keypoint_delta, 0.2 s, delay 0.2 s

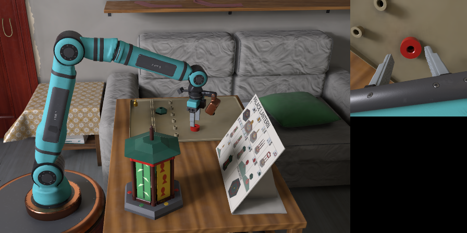R 97 877 1648, -1 100 0, 37 0 93, 60. Base. Camera 931, 0 46 89, 100 0 0

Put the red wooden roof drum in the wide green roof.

R502509506501500502501499502 B500500500
